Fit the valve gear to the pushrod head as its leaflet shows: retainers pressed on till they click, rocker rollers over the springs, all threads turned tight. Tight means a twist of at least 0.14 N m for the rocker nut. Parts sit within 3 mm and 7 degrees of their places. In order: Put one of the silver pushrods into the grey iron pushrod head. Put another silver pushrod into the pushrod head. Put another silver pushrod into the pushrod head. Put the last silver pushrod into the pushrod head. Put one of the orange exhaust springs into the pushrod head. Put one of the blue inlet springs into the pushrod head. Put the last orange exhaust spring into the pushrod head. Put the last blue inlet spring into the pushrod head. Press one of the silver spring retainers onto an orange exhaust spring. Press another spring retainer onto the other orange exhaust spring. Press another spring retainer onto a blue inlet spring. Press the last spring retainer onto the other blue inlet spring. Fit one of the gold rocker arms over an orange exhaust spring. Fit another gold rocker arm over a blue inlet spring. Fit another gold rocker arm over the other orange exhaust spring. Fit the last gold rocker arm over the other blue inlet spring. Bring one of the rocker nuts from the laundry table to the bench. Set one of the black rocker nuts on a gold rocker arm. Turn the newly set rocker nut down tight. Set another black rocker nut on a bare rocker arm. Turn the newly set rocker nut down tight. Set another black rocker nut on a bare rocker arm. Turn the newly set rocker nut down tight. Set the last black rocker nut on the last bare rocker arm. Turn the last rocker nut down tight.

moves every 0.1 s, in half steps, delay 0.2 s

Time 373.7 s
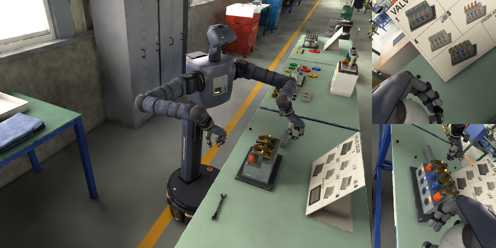C532 R536682505500600500590500543023t515527624i523566626m507566626r490540566l479539559e452645535 L654705562500600499409501541006t515464624i524441626m506445625r490458558l478459552e666663645

L404442476504450500500
L406446477504450500500e427382407
L416466480502456500500e424398424
L429488483502462500500e430436443
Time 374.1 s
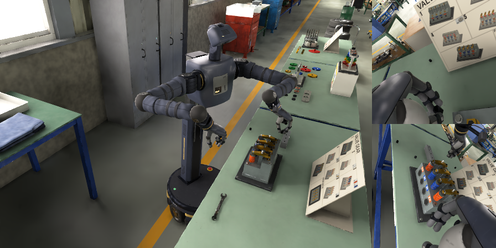C532 R536682504500600500590500543023t515527624i523566626m507566626r490540566l479539559e452644535 L632692556500600499400500503006t515464624i524441626m506445625r490458557l478459552e655648622

L457516491502478502500e456470466
L484530496500492502500e480486485
L500522500i499505499e493492495
hold
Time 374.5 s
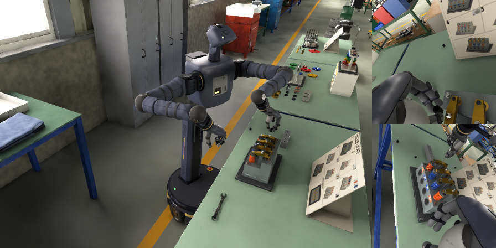C532 R536682504500600500590500543023t515527624i523566626m507566626r490540566l479539559e452645535 L617690553501600500403501476006t515464624i524441626m506445625r490458557l478459552e641633609

hold
L498500500
hold
hold
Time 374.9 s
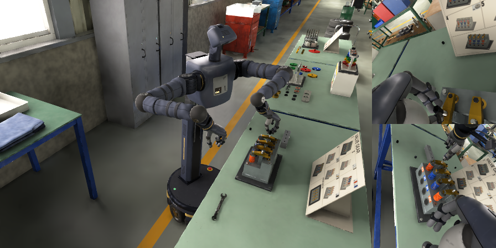C532 R536682505500600500590500543023t515527624i523566626m507566626r490540566l479539559e452645535 L617693553500600500403500476006t515464624i523441626m506445625r490458557l478459552e640631608

L500506500
L500510498e494494497
L500510498e492486497
L500506500e494486499
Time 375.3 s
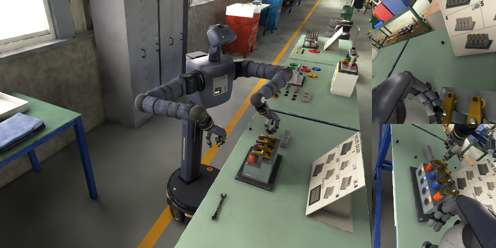C532 R536682505500600500590500543023t515527624i523566626m507566626r490540566l479539559e452645535 L617693552500600500403500476006t515464624i523441626m506445625r490458557l478459552e640632608

L500508502e496490500
L500512500e494492497
hold
L498502500
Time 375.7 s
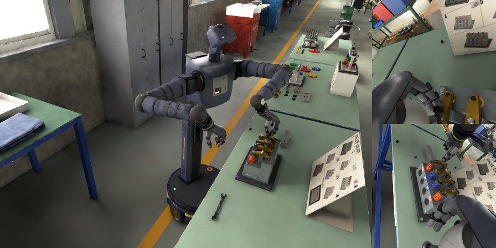C532 R536682504500600500590500543023t515527624i523566626m507566626r490540566l479539559e452645535 L617695552500600500403500476006t515464624i523441626m506445625r490458557l478459552e639629608

hold
hold
L500500500500538500500t502492498i499507497m500503499
L500500500500578500500t502491498r499499499l500499499
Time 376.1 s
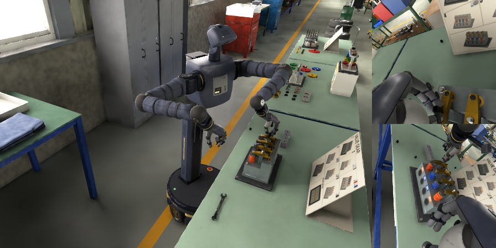C532 R536682505500600500590500543023t515527624i523566626m507566626r490540566l479539559e452645535 L617696552500600500403500476005t515464624i523442626m506444625r490458557l478459552e638629608

L502500500500596500500e546474552
L502500500500602502500m500504499
L502500500500604500500t501490497r500500499
L500500500500596500500m500503499e554496571
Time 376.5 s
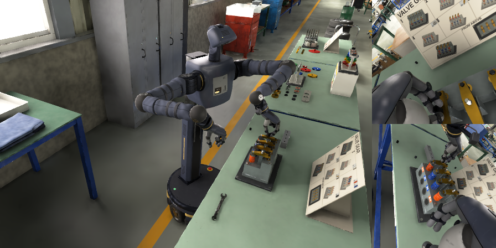C532 R536682505500600500590500543023t515527624i523566626m507566626r490540566l479539559e452645535 L617696553500600500406500533004t516463624i524443625m506445625r490457557l478458551e645625615

L500500500500558500500t500490497
L500500500500520500500
hold
hold
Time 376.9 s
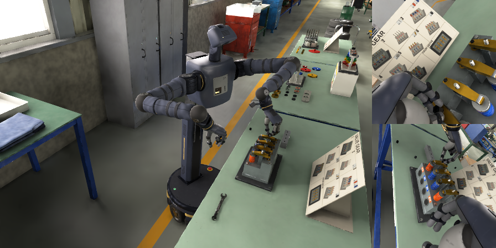C532 R536682505500600500590500543023t515527624i523566626m507566626r490540566l479539559e452645535 L617696553500600500438500578004t516463624i524442625m506446625r490457556l478458551e655624628

Lt500493498i499505498m500502499
Lt500498500i500502500m500501500
Lt500501500i500499500m500499500
Lt500502500i500498500m500498500
Lt500503500i500496500m500496500
Lt500504500i500496500m500495500
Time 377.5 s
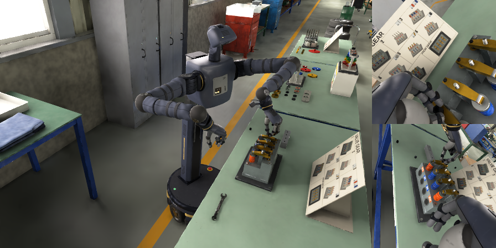C532 R536682505500600500590500543023t515527624i523566626m507566626r490540566l479539559e452645535 L617696553500600500438500579006t516465625i524442625m506445625r490457556l478458551e656624628

Lt500507500i500492500m500489500r500502503l501502503
Li500495500m500490500r500502506l500501503
Lt499504500m500494500r500500505l501502505
L500500500r500500503l500501503
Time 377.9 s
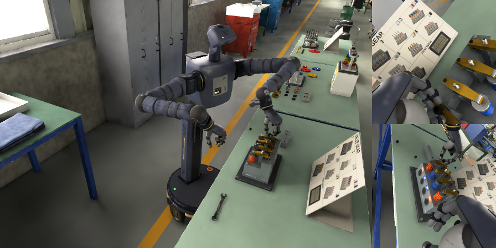C532 R536682504500600500590500543023t515527624i523566626m507566626r490540566l479539559e452645535 L617696553500600500438500579019t516470624i524435625m506437625r490458558l478459553e656624628

L500500498r500500502l500500502
L507500491r500500502l500500502
L514498486r500500502
L515498490r500500502
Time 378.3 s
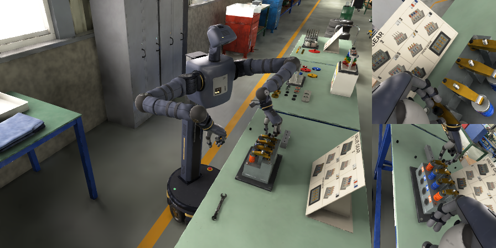C532 R536682505500600500590500543023t515527624i523566626m507566626r490540566l479539559e452645535 L618696552500600500438500579024t515473625i524434625m506433625r490459562l478460556e656624628

L516498498l501500501
L518500498r500500501l501500501
L519500494t499495499r500501501
L516500488t499493498l500500501
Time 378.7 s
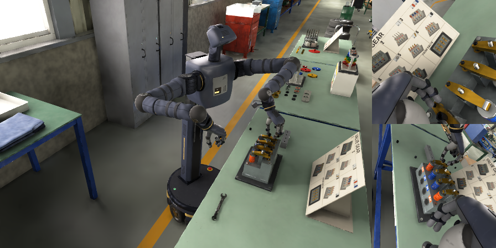C532 R536682505500600500590500543023t515527624i523566626m507566626r490540566l479539559e452645535 L620696551500600501438500579029t516477625i524434625m506433625r490459564l478460558e656625629

L510500483t500491498m501500500r500501501l500501501
L500500482t503490498
L492500483t505492499
L484498486t506494500
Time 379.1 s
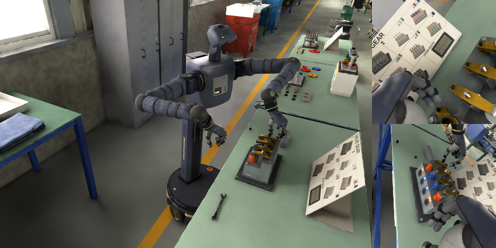C532 R536682505500600500590500543023t515527624i523566626m507566626r490540566l479539559e452645535 L623696548500600501438500579026t511474624i524434625m506433625r490460566l479461559e657625629

L479500493t506499501
L482502502t504503501
L485500508t502504501e496492498
L490500513t500506501e500494502
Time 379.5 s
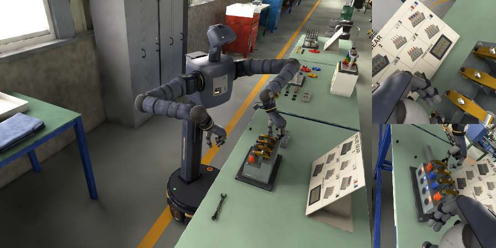C532 R536682504500600500590500543023t515527624i523566626m507566626r490540566l479539559e452645535 L620696546500600501438500579017t517466623i524434625m507433625r490460566l479461560e655626626

L496500516t498506501e503496506
L502500516t497506501e507496511
L506500517t496506501e508496513
L514500514t495504501
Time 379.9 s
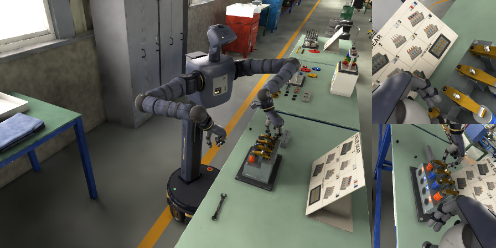C532 R536682504500600500590500543023t515527624i523566626m507566626r490540566l479539559e452645535 L618696548500600500438500579021t519470624i524434625m507433625r490460566l479461560e655625626

L519500508t494503500
L520500500t494500500
L519500492t495497499
L512500485t498495499
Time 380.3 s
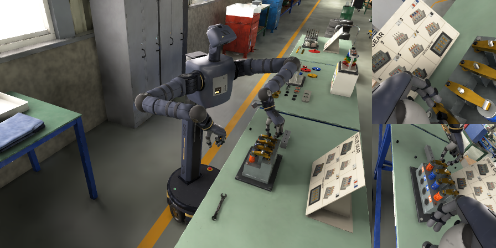C532 R536682505500600500590500543023t515527624i523566626m507566626r490540566l479539559e452645535 L620696551500600500438500579029t515478625i524434625m507433625r490460566l479461560e656625629

L506500485t500495499
L498498484t503495499
L492500485t504496500
L485500490t505497500
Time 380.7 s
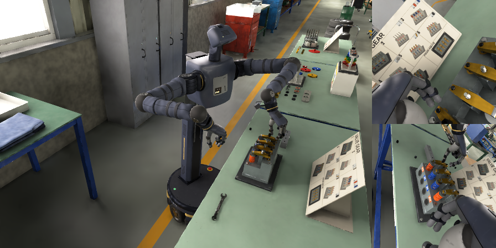C532 R536682505500600500590500543023t515527624i523566626m507566626r490540566l479539559e452645535 L623696548500600501438500579025t510474624i524434625m507433625r490460566l479461560e656625629

L481500494t507499500
L478502499t508502501
L479502508t507505502
L484502514t505508502
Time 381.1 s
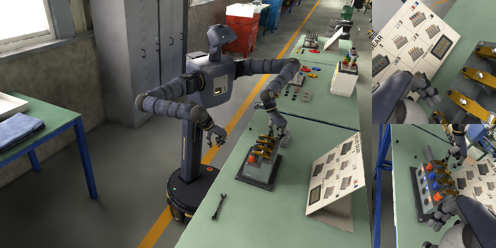C532 R536682504500600500590500543023t515527624i523566626m507566626r490540566l479539559e452645535 L621696546500600500438500579017t512466622i524434625m507433625r490460566l479461560e655625626

L492502519t501508502
L502502518t499506501
L508500515t497502500e507494513
L513500510t496501500e508494515
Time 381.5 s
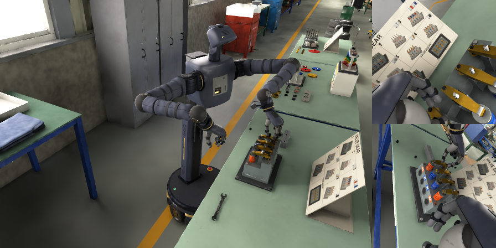C532 R536682505500600500590500543023t515527624i523566626m507566626r490540566l479539559e452645535 L618696549500600500438500579024t519473625i524434625m507433625r490460566l479461560e655625626

L515500506t496498499e508500513
L516500500t496497499e505500509
L517500494t495495499e503500504
L516500488t496493499
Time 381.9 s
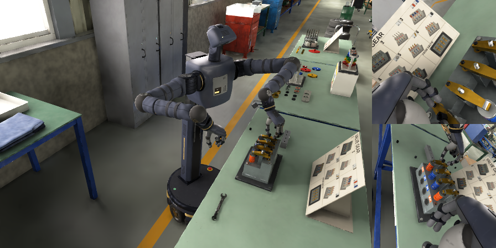C532 R536682505500600500590500543023t515527624i523566626m507566626r490540566l479539559e452645535 L620697551500600500438500579029t517478625i524434625m507433625r490460566l479461560e656625629

L510500483t499492499
L500500480t501491499
L492500483t504493499
L486500486t505494499
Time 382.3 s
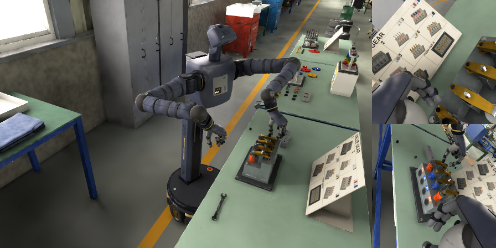C532 R536682505500600500590500543023t515527624i523566626m507566626r490540566l479539559e452645535 L623697548500600501438500579026t510475624i524434625m507433625r490460566l479461560e657625629

L481500494t506498500
L480500502t505502501
L483500508t504504502
L486502512t502507502
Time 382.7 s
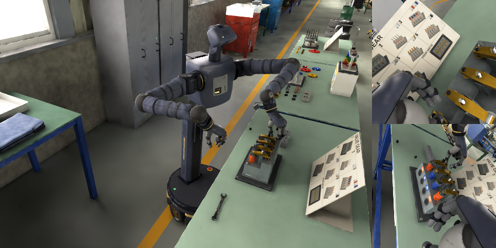C532 R536682504500600500590500543023t515527624i523566626m507566626r490540566l479539559e452645535 L621696546500600500438500578016t514465623i524434625m507433625r490460566l479461560e655625626

L492502517t501509502
L500502520t499512502
L508500517t497509501
L515500512t495507501e508494515
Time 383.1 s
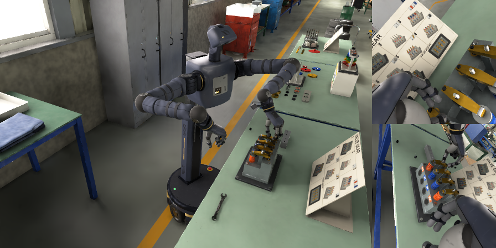C532 R536682504500600500590500543023t515527624i523566626m507566626r490540566l479539559e452645535 L618697548500600500438500579020t520469624i524434625m507433625r490460566l479461560e655625626

L517500506t494503500e507494513
L516500500t496500500e505498509
L515498494t497497499
L512498487t499496499
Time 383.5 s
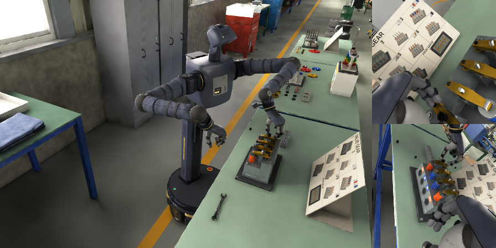C532 R536682505500600500590500543023t515527624i523566626m507566626r490540566l479539559e452645535 L621697551500600500438500579030t515479625i524434625m507433625r490460566l479461560e656625629

L506500485t500495499
L498500484t502492499
L494500483t504491499
L493500487t506491500
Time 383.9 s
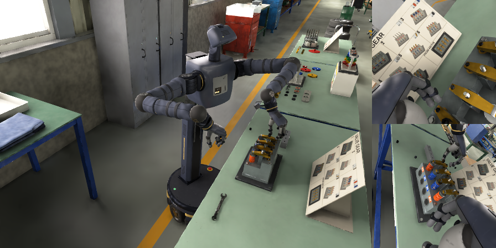C532 R536682505500600500590500543023t515527624i523566626m507566626r490540566l479539559e452645535 L623697548500600501438500579030t510479624i524434625m507433625r490460566l479461560e656625629

L493500493t508493500
Lt508497500
Lt506501501
Lt503503501
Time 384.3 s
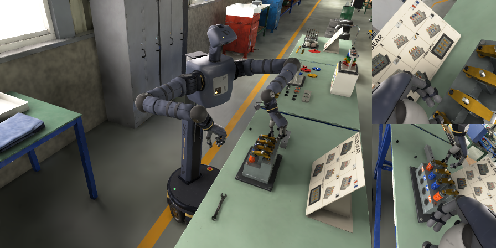C532 R536682504500600500590500543023t515527624i523566626m507566626r490540566l479539559e452645535 L622696546500600500438500579019t514467624i524434625m507433625r490460566l479461560e656625627

L494500501t501504501
L486500498t500505501
L482502502t499506501
L483502508t498507501
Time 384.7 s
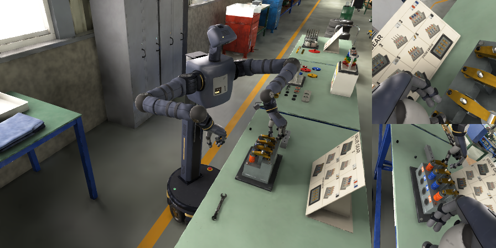C532 R536682504500600500590500543023t515527624i523566626m507566626r490540566l479539559e452645535 L621696546500600500438500579018t518467624i524434625m507433625r490460566l479461560e655625626

L490500513t497508501
L496498516t496505500
L502498516t496504500
L508500515t495502500
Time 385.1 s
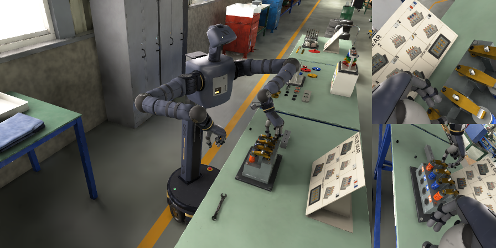C532 R536682504500600500590500543023t515527624i523566626m507566626r490540566l479539559e452645535 L618697548500600500438500579024t519473625i524434625m507433625r490460566l479461560e654625626

L513500510
L517500506t497498500
L516500500t499497499e505494511
L515500494t500496499
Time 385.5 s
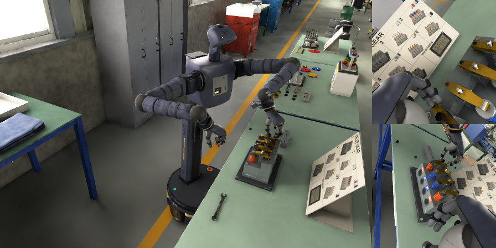C532 R536682505500600500590500543023t515527624i523566626m507566626r490540566l479539559e452645535 L620697550500600500438500578029t514477625i524434625m507433625r490460566l479461560e656625628

L510498487t501495499
L504500484t502495500
L498500484t503495500
L492500483t505495500
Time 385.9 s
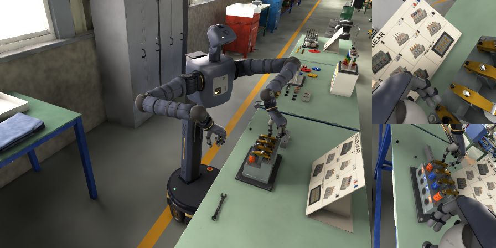C532 R536682505500600500590500543023t515527624i523566626m507566626r490540566l479539559e452645535 L623697549500600501438500579027t511476624i524434625m507433625r490460566l479461560e657625629

L486500486t507495500
L479500493t508498500
L478502501t507502501
L481502508t504505501
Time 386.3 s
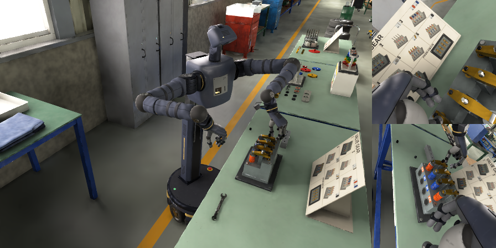C532 R536682504500600500590500543023t515527624i523566626m507566626r490540566l479539559e452645535 L622696546500600500438500579018t513467623i524434625m507433625r490460566l479461560e655625627

L488500513t501505501
L496500518t499505501
L502500516t498505501
L506500515t497504500
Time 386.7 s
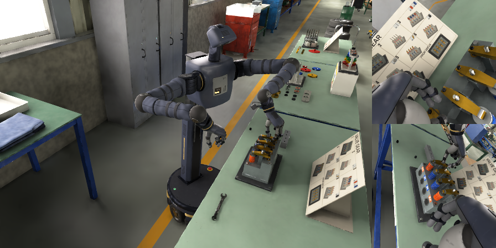C532 R536682504500600500590500543023t515527624i523566626m507566626r490540566l479539559e452645535 L618697548500600500438500579022t519470624i524434625m507433625r490460566l479461560e654625625

L513500512t496502500
L519500506t495500499
L518500500t496498499
L517500494t496496499e502496504
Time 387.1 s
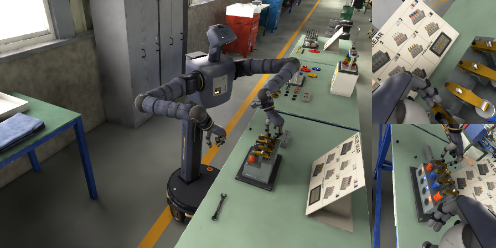C532 R536682504500600500590500543023t515527624i523566626m507566626r490540566l479539559e452645535 L620697550500600500438500578028t517477625i524434625m507433625r490460566l479461560e656625628

L512500485t498494499e498496498
L504500482t500494500e497500494
L496500483t503494500e493502489
L490500485t505494500
